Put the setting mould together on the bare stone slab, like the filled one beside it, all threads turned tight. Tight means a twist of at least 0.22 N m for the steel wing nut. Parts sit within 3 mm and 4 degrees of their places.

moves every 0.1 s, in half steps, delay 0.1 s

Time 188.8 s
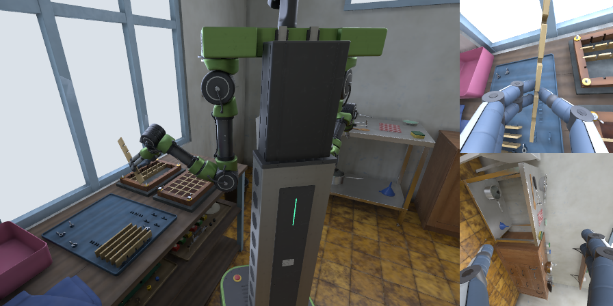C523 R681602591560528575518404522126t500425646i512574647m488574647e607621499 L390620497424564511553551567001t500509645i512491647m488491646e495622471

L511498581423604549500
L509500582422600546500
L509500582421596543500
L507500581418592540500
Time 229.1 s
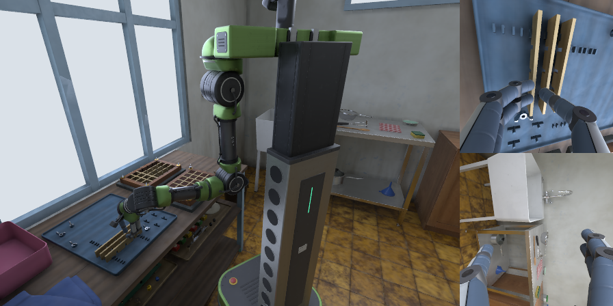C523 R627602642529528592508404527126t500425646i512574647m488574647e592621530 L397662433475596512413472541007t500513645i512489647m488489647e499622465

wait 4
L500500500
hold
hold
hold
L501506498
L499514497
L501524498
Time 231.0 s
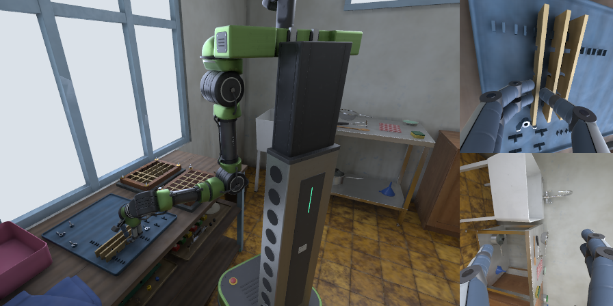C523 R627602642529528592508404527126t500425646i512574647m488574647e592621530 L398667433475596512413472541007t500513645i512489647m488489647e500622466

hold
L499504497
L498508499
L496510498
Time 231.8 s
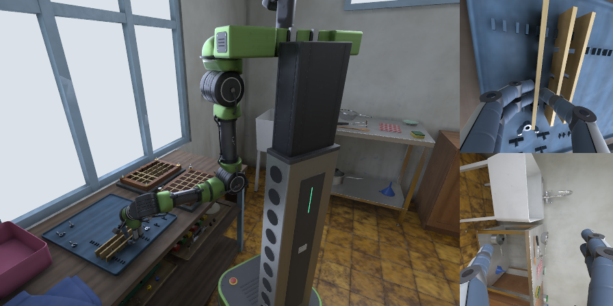C523 R627602642529528592508404527126t500425646i512574647m488574647e592621530 L398670433475596512413472541007t500513645i512489647m488489647e500622466

L498504499
hold
Lt500496500i500504500m500505500
Li500505500m500506500
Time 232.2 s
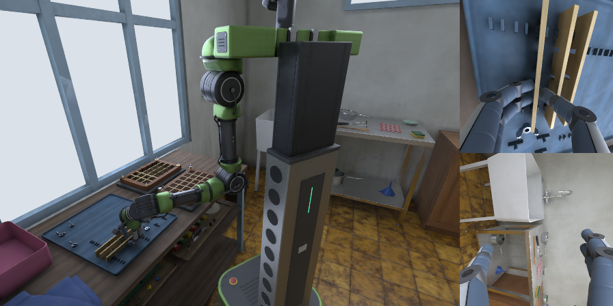C523 R627602642529528592508404527126t500425646i512574647m488574647e592621530 L398670433475596512413472541006t500512645i512489647m488489647e499622466

Lt500496500i500505500
Lt500499499i500502499m500502499
Lt500494497i500504498m500505497
Lt500490495i500507496m500508496
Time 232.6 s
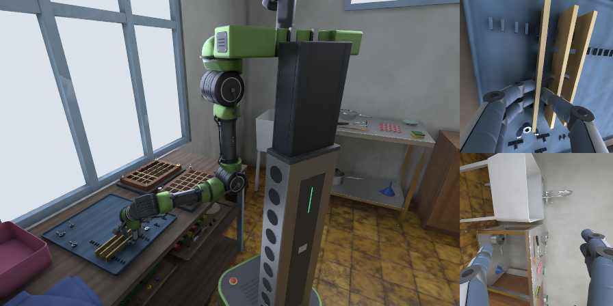C523 R627602642529528592508404527126t500425646i512574647m488574647e592621530 L398670433475596512413472541003t500511646i512491647m488491647e499622466

Lt500489495i500508496m500509496
L501494498
L501490498
L501486498
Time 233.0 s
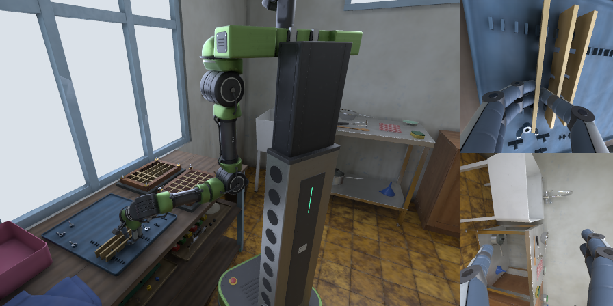C523 R627602642529528592508404527126t500425646i512574647m488574647e592621530 L398670433475596512413472542001t500510645i512492646m488492647e499622466

L500486500
L500488500
hold
hold
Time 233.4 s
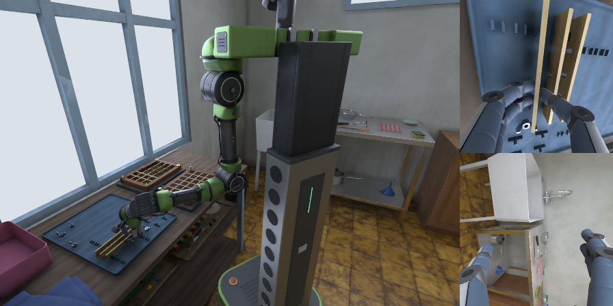C523 R627602642529528592508404527126t500425646i512574647m488574647e592621530 L398668433475596512413472541001t500510645i512492646m488492647e499622466

hold
hold
L500488500
L499470506500502500500
L498440526500510500500
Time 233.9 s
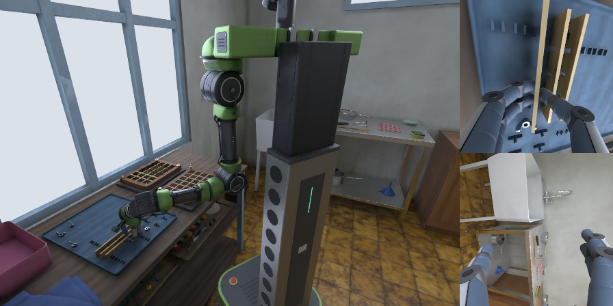C523 R627602642529528592508404527126t500425646i512574647m488574647e592621530 L397666433475596512413472542001t500510645i512492646m488492647e499622466

L496416554498520499500
L492408594499534497500
L487414630497548496500
L484440659497558496500
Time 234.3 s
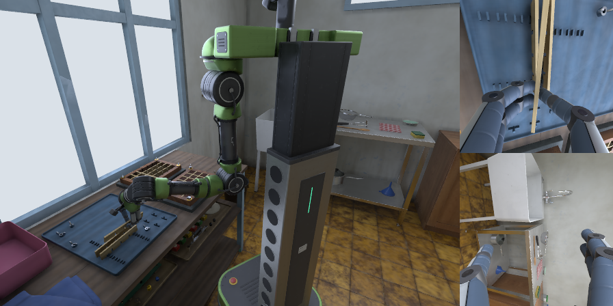C523 R627602642529528592508404526126t500425646i512574647m488574647e592621530 L396652447478596515421474556001t500510645i512492646m488492647e499622464

L481466678497564496500
L482486687497568496500
L482496692497570496500
L482498692497570496500
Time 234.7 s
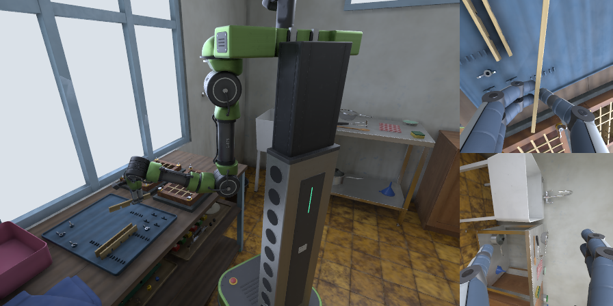C523 R627602642529528592508404527126t500425646i512574647m488574647e592621530 L393648477486597518447477581001t500510645i512492646m488492647e492622461

L481500693496570498500
L481500693496570498500
L481500693496570498500
L481498693496570498500
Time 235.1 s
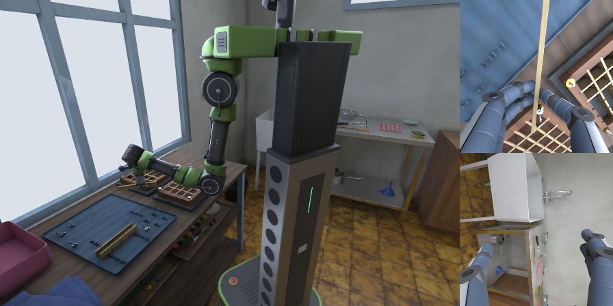C523 R626602642529528592508404527126t500425646i512574647m488574647e592621530 L389648509496598518482481597001t500510645i512492646m488492647e476620464

L481500693496570500500
L482510692495570502500
L483522688496568503500
L486536669497560501500
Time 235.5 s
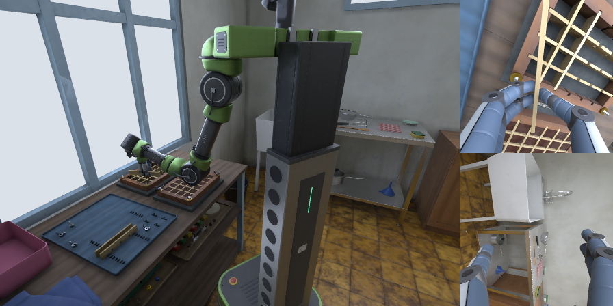C523 R626602642529528592508404527126t500425646i512574647m488574647e592621530 L386650540502599515521485597001t500510645i512492646m488492647e457614478

L488542646499552502500
L491538605499538502500
L496528567499524502500
L498516532502512501500
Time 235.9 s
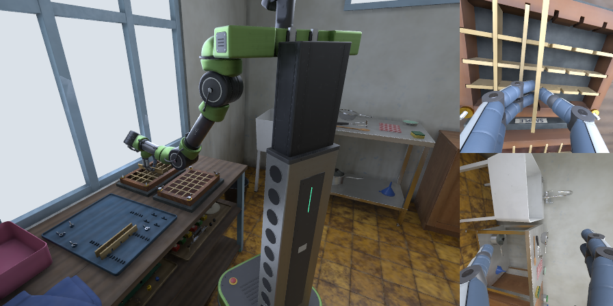C523 R626602642529528592508404527126t500425646i512574647m488574647e592621530 L384657560505599512544487589001t500510645i512492646m488492647e446604491

hold
L501500503502502501500
hold
hold
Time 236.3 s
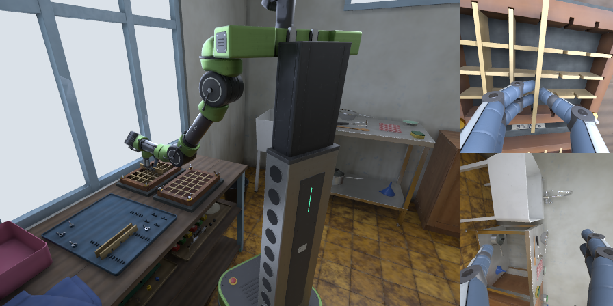C523 R627602642529528592508404526126t500425646i512574647m488574647e592621530 L384657562505599513546486588001t500510645i512492646m488492647e445603492

hold
L501504498502500501500
L499508497504502502500
L500510496504504502500
L499508493502506501500m500510496
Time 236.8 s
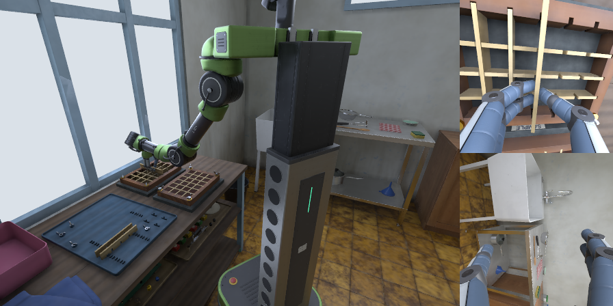C523 R627602642529528592508404527126t500425646i512574647m488574647e592621530 L384658562505599514547486587001t500510645i512492646m488492647e445603492

L502506492499502502500
L504502493496500503500
L506502496492496503500
L505502498487494505500
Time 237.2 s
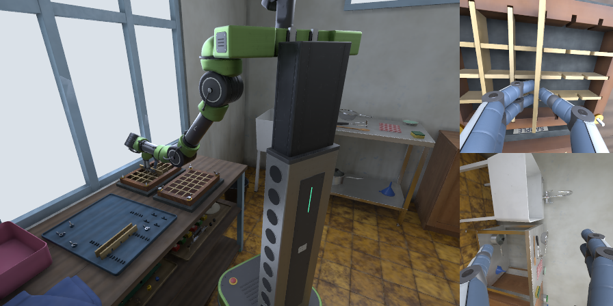C523 R626602642529528592508404527126t500425646i512574647m488574647e592621530 L384659561504599513548487587001t500510645i512491646m488492647e446604492

L505504503480494508500
L505504509474498512500
L504508511473500514500
L504510511476502513500
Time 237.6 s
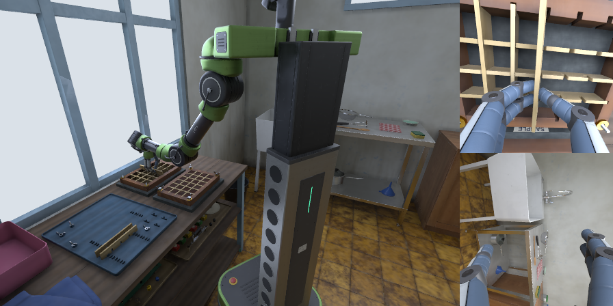C523 R627602642529528592508404526126t500425646i512574647m488574647e592621530 L385660562499600501546499589001t500510645i512491646m488492647e447603495

L502508505484502510500
L501502503491500505500
hold
hold
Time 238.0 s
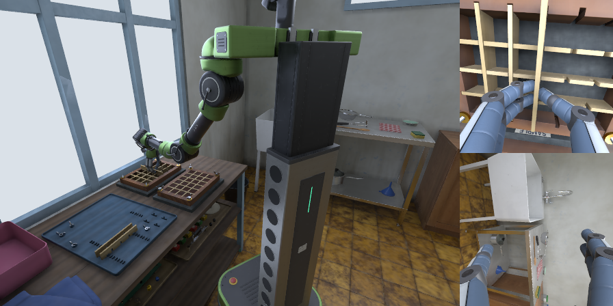C523 R627602642529528592508404527126t500425646i512574647m488574647e592621530 L385662563494600492547510588001t500510645i512491646m488492647e447602498

hold
L499498497498500495500
L498498499497500492500
L498500499497500492500
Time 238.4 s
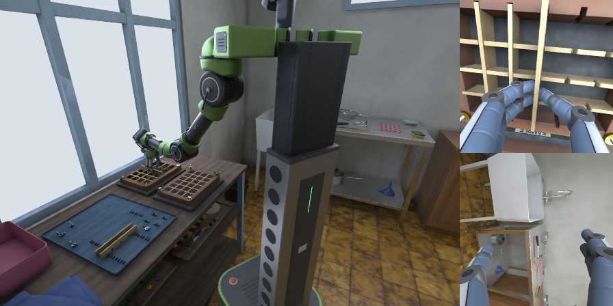C523 R627602642529528592508404526126t500425646i512574647m488574647e592621530 L385662563497600491547510588001t500510645i512491646m488492647e446601498

L499502497t500494498i500506498m500508497
Lt500498499i500502499m500503499
Lt500501500i500499500m500499500
L501500498t500502500i500498500m500498500
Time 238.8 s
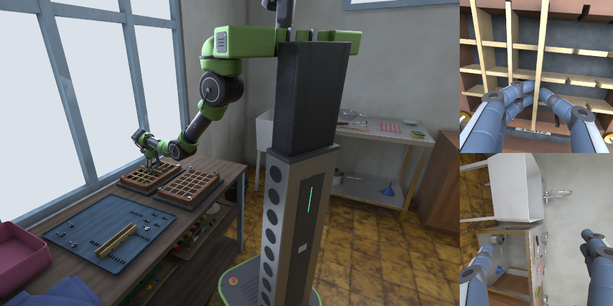C523 R627602642529528592508404527126t500425646i512574647m488574647e592621530 L384662563499600490547509588003t500511645i512491646m488491647e445600499

Lt500503500i500496500m500496500
hold
hold
Li500498500m500497500
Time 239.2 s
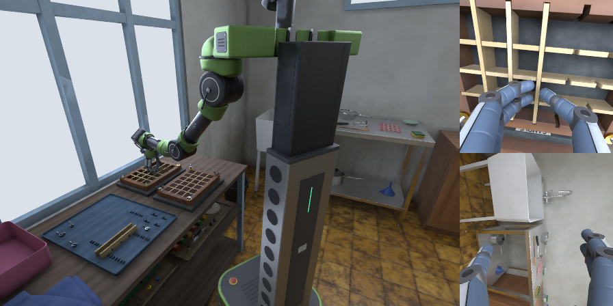C523 R626602642529528592508404527126t500425646i512574647m488574647e592621530 L384662563499600490547509588010t500514645i512487646m488487647e445600499

Lt500501500
Lm500498499
Li500499500
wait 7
L502486496
L503472490501498498500t500498500i500503500m500503500
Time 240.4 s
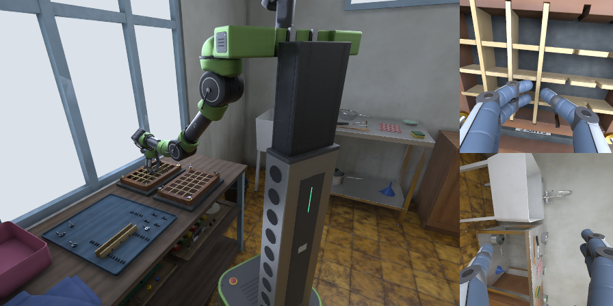C523 R626602642529528592508404527126t500425646i512574647m488574647e592621530 L384662563499600490547509588012t500515645i512486646m488486646e445600499

L503454470503490499500t500498499i500502499m500502499
L503446444504480497500t500498500i500502500m500503500
L505454404508466497500t500498499i500502499m500502499
L505472368511452496500t500500501i500501501m500501501
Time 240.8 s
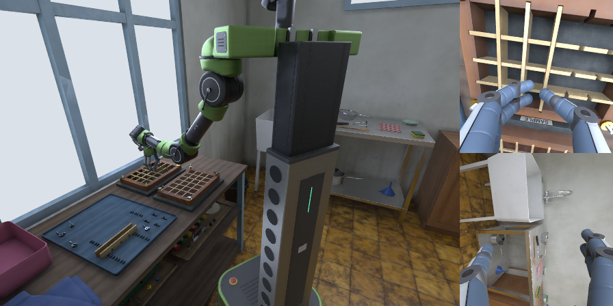C523 R627602642529528592508404527126t500425646i512574647m488574647e592621530 L385654555500600493538507592007t500513645i512488646m488488646e448605493

L507488336513442497500t500498500i500502500m500501500
L509496319514436498500t500500501i500500501m500500501
L510498311514432498500
L511498309515430501500
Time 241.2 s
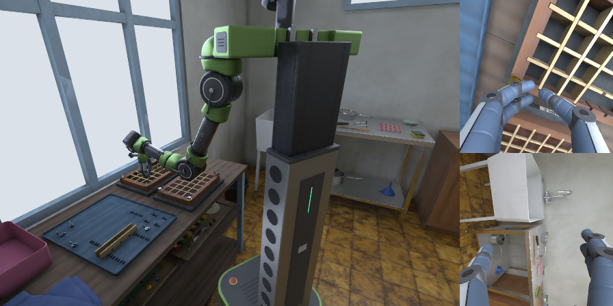C523 R626602642529528592508404526126t500425646i512574647m488574647e592621530 L386653527503600502504498600006t500512645i512489647m488488647e461616475

L511498309514430503500
L511500309513430504500
L511500309513430506500
L511500309512430508500
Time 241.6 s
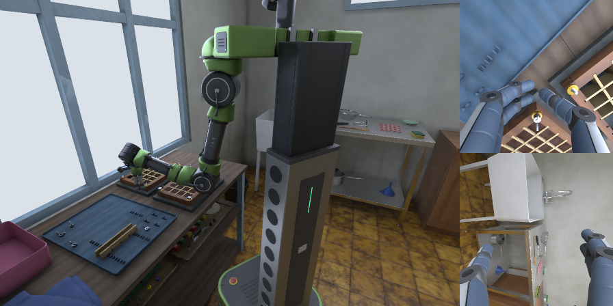C523 R627602642529528592508404526126t500425646i512574647m488574647e592621530 L388653496498599511465489593007t500512645i512489647m488488647e478621463

L511500309511430510500
L511504309511430510500
L510514311510432512500
L510526316507434512500
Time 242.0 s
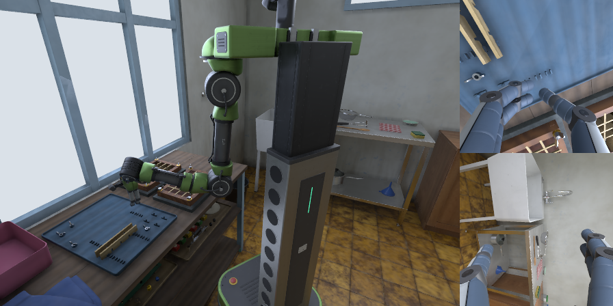C523 R627602642529528592508404526126t500425646i512574647m488574647e592621530 L389653465487598516432480571007t500512645i512489647m488488647e491622461

L511540334505440512500
L510548358504448511500
L506542398501462507500
L504532433500476504500
